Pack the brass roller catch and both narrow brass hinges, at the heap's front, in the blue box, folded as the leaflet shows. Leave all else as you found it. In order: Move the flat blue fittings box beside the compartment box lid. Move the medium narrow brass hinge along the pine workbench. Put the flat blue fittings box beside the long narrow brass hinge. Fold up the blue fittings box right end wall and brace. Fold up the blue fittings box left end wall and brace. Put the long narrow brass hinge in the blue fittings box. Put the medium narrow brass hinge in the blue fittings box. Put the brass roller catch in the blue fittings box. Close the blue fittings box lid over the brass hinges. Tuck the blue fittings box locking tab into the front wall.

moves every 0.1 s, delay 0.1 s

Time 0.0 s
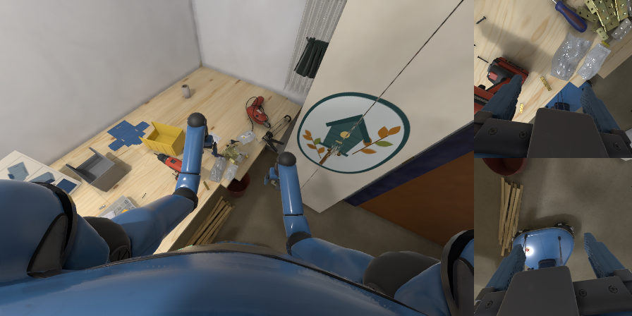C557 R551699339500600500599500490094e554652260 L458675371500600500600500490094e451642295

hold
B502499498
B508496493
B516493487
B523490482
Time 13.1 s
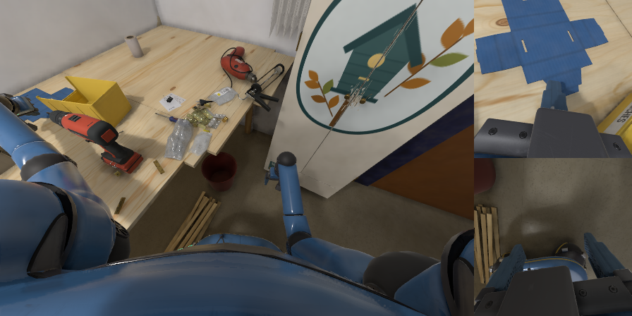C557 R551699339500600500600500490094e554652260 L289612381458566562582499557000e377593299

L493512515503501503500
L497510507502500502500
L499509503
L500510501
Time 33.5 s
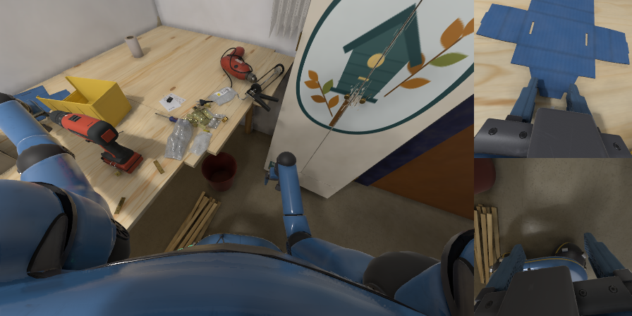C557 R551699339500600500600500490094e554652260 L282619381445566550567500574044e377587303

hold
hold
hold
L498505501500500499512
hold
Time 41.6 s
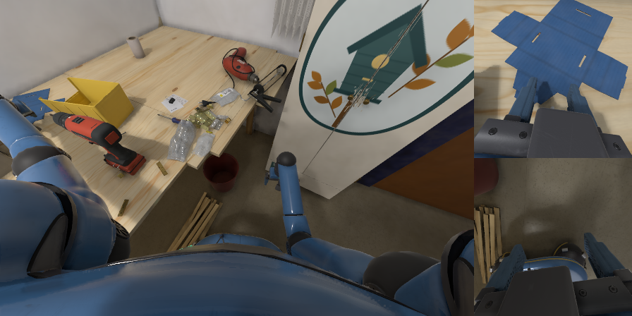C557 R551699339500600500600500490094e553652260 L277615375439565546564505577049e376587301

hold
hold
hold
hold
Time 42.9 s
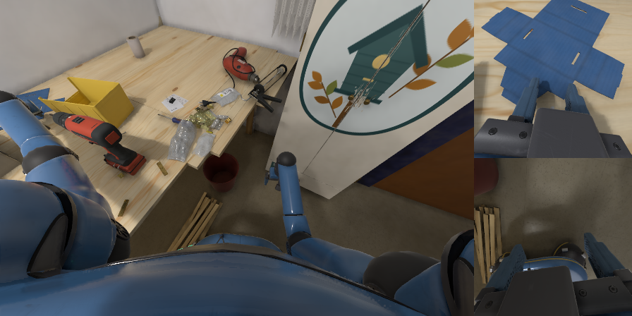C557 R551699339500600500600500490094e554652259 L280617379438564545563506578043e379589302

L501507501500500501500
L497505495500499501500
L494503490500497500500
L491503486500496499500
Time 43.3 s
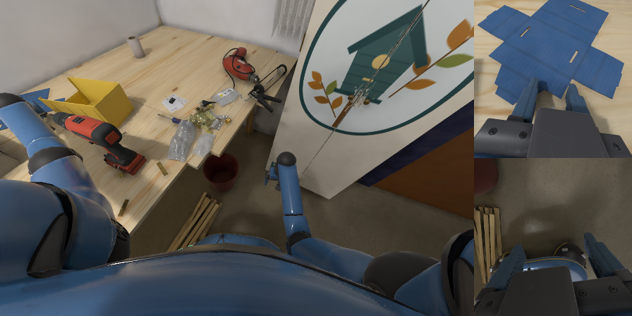C557 R551699339500600500600500490094e553652260 L280619380436562545562506579045e379591303

L489504484499497500500
L488503485499497500500
L489503487500496500500
L489503488500496500500
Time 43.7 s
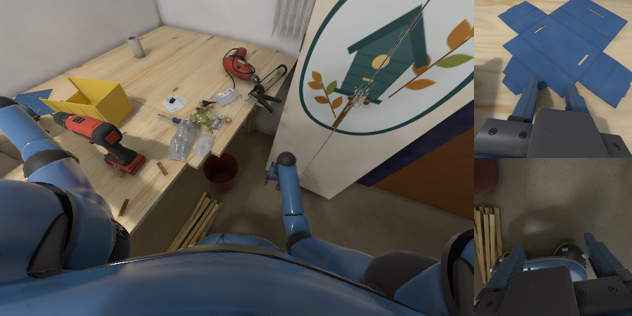C557 R551699339500600500600500490094e554652260 L276619373434563541557506582044e378591301

L489503487500496500500
L486503486500496501500
L486503487500496501500
L486503488500496501500
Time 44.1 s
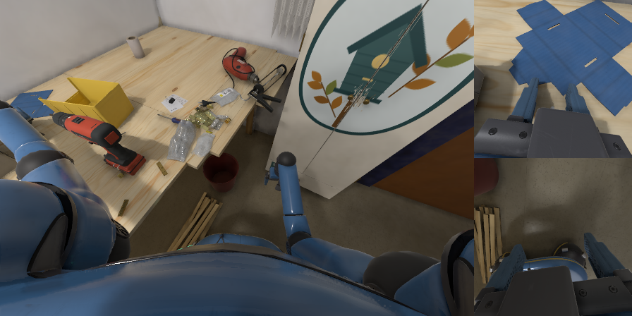C557 R551699339500600500600500490094e553652260 L271619368431562538552506585045e376590300

L488502490500496501500
L498497496
L509491503499502499500
L518488512498506498500
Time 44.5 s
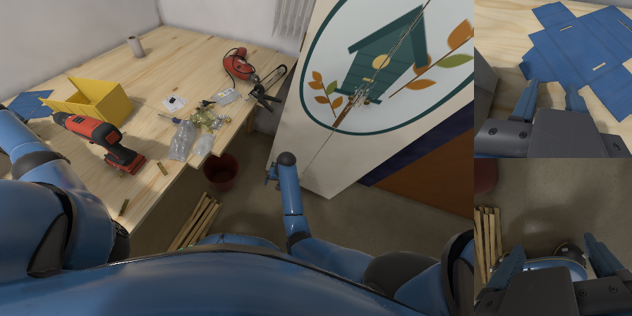C557 R551699339500600500600500490094e554652260 L269618365430561536549506587044e376589298

L523491516498508498500
L525495519498510498500
L525497520498510498500
L524498518499509498500
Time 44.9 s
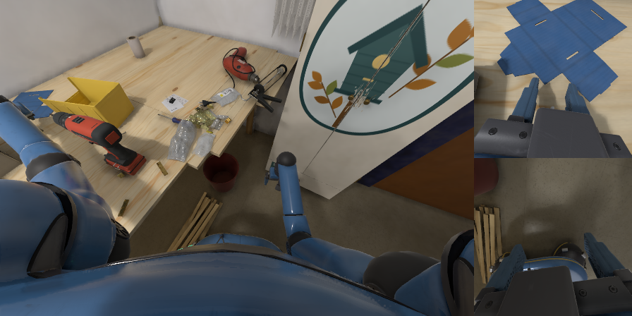C557 R551699339500600500600500490094e554652260 L279615372437565542560507579044e378594300

L521498515499508498500
L512498509499505499500
L504499503500502499500
hold
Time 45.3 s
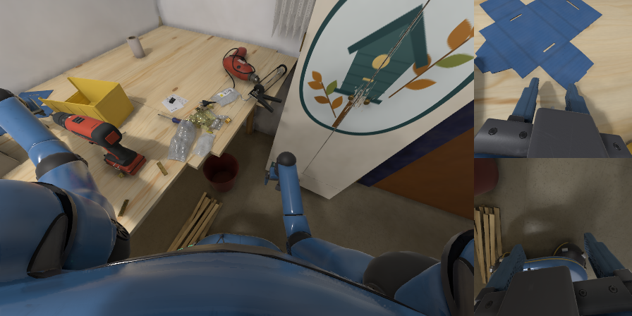C557 R551699339500600500600500490094e554652260 L286614378442567547568507573044e380596302

hold
L499502507501503501496
L498504514502507503500
L499506517503509503500
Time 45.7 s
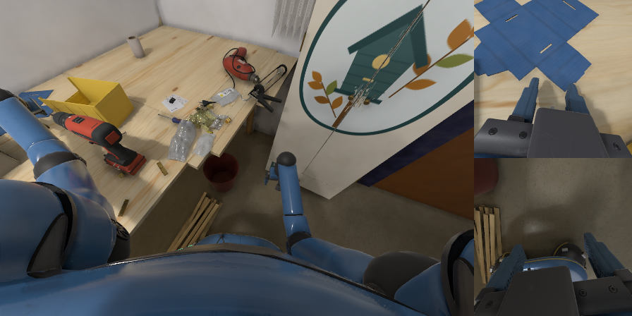C557 R551699339500600500600500490094e554652260 L286615380444566550570506571044e380595302

L499506515503508502506
L499507510502505502500
L499507505501503501500
L498506500
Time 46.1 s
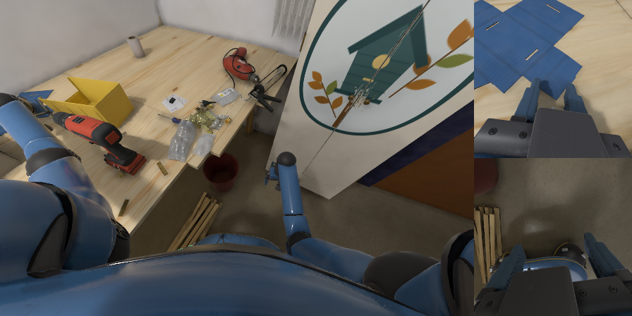C557 R551699339500600500600500490094e554652260 L285618385447562558577507564040e379591302

L495504496
L492504494
L489504491
L488504488
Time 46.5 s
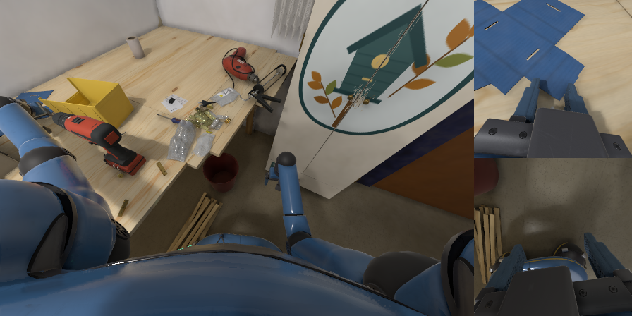C557 R551699339500600500600500490094e553652260 L283619384448562559578506563041e377589302

L490504488
L492504487499499501500
L494504487
L495504486498498500500
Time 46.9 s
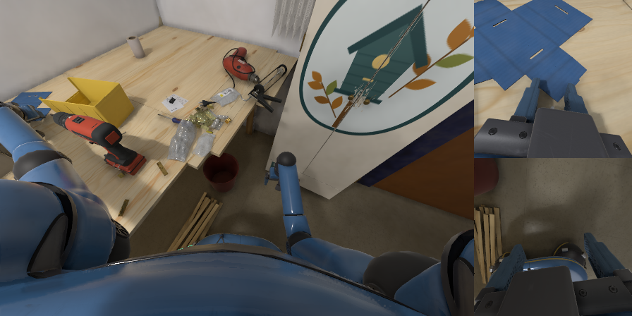C557 R551699339500600500600500490094e553652260 L279619379447561559577506563040e376589299

L496504485498497499500
L497504484498496499500
L497504484498496500500
L496504484498495500500
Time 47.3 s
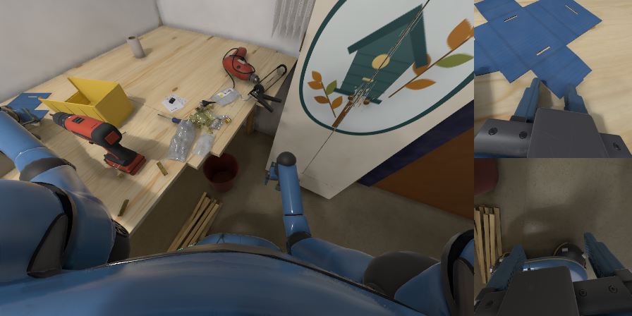C557 R551699339500600500600500490094e554652260 L278619373444561556574506567040e376594296

L496504483499493499500
L495505484499492499500
L495504484499491500500
L495504483498490500500
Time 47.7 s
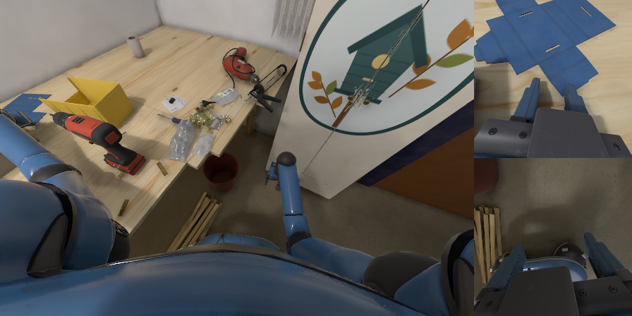C557 R551699339500600500600500490094e553652260 L276619367440562550567506574040e377599295

L494504483498489499500
L494504483499489499500
L494504483499488500500
L494504483498488500500
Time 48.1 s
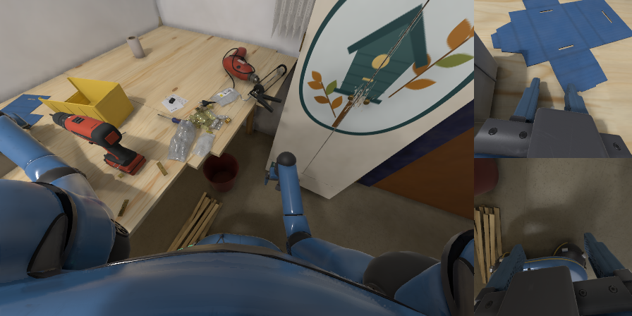C557 R551699339500600500600500490094e553652260 L275619361433562540555506583041e378602294

L495503485498489500540
L501497491498493498540
L506491499498495497540
L509489510500496497540
